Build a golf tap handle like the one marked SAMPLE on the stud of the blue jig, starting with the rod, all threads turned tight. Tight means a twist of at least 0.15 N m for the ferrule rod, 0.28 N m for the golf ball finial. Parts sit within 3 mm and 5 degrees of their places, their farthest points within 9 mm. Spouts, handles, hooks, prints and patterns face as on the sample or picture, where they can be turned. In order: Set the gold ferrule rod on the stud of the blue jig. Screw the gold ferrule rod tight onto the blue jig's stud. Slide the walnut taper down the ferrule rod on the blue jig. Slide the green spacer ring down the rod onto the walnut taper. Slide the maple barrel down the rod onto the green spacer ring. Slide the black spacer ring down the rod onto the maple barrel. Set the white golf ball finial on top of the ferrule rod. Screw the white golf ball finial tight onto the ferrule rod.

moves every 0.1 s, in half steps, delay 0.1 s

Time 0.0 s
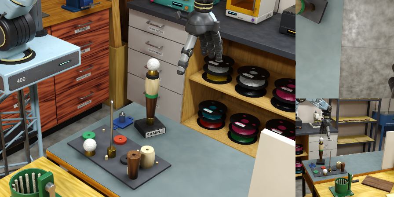C530 R550658592500600500563500578152t500408676i530590678m500590678r470590678e442546596

hold
Ri500503499r500503499
Ri500513494r500513494
Ri500520490r500520490
Ri500528482r500528482
Ri500522485r500522485
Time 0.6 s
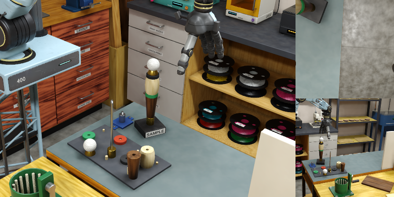C530 R550658592500600500563500578152t500408676i530605671m500590678r470605671e442546596

Ri500515489r500515489
Ri500507494r500507494
hold
hold
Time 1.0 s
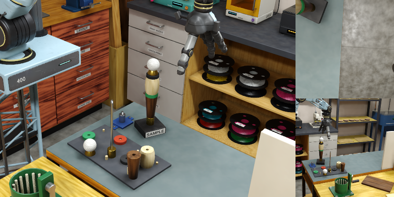C530 R550658592500600500563500578152t500407676i530623659m500590678r470623659e442546596

R498496493t500504500m500497500
R494492479t500507500m500493500
R487484459t500510500m500490500
R480476440t500511500m500490500
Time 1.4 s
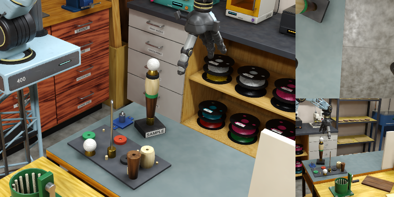C530 R549657589500600500563500578149t500413676i530620661m500585679r470620661e441545596

R473470423t500510499m500490499
R463468412t500508499m500489499
R456468408500494500500t500506499m500489499
R450472406502486501500t500506500m500490500
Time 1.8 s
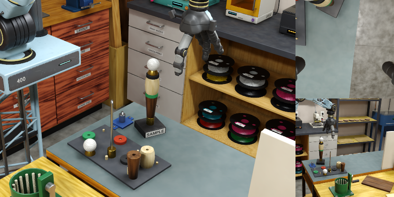C530 R543651573501600500563500578124t500424676i530620661m500571678r470620661e436544593

R448476408502472499500t500507500m500490500
R444480408502456499500t500508500m500489500
R440486412504444499500t500508500m500488500
R440494414506436500500t500509500m500488500
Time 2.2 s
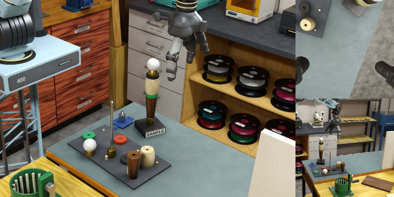C530 R532646555501600502542498591104t500431676i530620661m500559678r470620661e427541588

R441502416507432498500t500509500m500488501
R439506417506430500500t500509500m500488500
R438514419506432502500t500509500m500488500
R441522418506436502500t500509500m500488500
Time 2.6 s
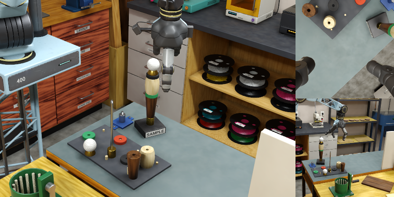C530 R519647538500600507495493600081t500440676i530620661m500544678r470620661e419542579

R443530419506446502500t500509500m500488500
R448534428504460501500t500509500m500489500
R461532443502476501500t500510500m500495500
R473526459t500512500m500496500
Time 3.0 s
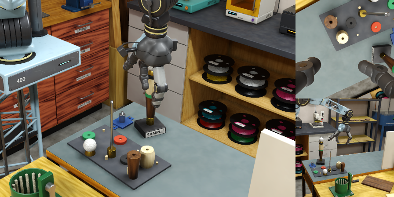C530 R508653523496599510462489592057t500450676i530620661m500531678r470620661e414546569

R485514475t500512500
R493506490t500512500
R499502498t500504500
Rt500507498i500503497m500489497r500503497
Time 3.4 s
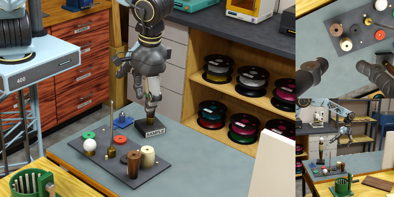C530 R505656518496599510460489591042t500463676i530620661m500528678r470620661e413547566

Rt500502500i500505496m500501500r500505496
Rt500505500m500502501
Rt500506499i500504497m500495499r500504497 B492500500
Rt500501500i500503497m500502500r500503497 B477500500
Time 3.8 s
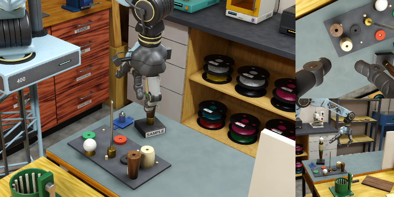C530 R505656518496599510460489591037t500467676i530622659m500527678r470622659e413547566

Rt500501500m500501500 B460500500
Ri500502498m500505501r500502498 B449500500
Rm500503501 B446500500
B450500500
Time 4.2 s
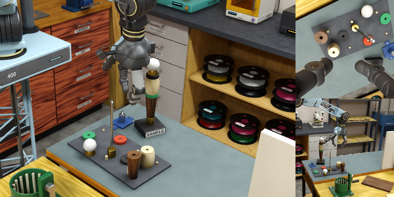C530 R492656528496599510460489591035t500469676i530624657m500527678r470624657e403547574

B461500500
B478500500
hold
hold
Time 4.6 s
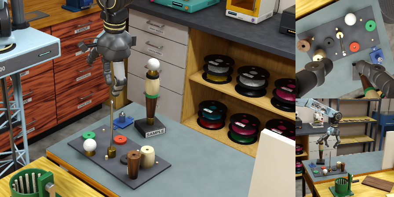C530 R481655537496599509460490591036t500469676i530625657m500528678r470625657e390547585

hold
hold
R499512502
R499530504
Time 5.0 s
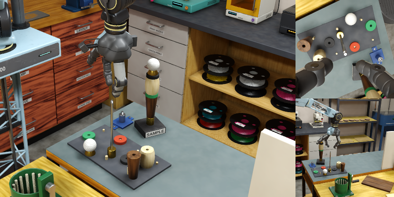C530 R482656537496599510460490591036t500469676i530625657m500528678r470625657e390547585

R495552509
R493564510
R495572509
R499574504
